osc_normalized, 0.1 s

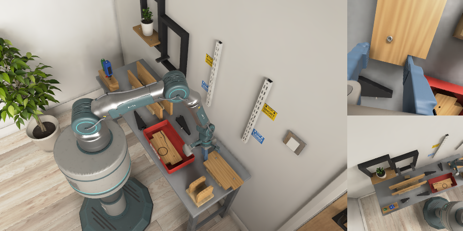R 447 -420 29, -6 -20 -98, -95 31 -1, 75. Base. Camera -306 -725 1373, 51 38 -77, 61 -79 2

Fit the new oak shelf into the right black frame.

[0.001, 0.001, 0.034, -0.033, 0.011, -0.001, -0.34, 0.000, 0.000, 0.000]
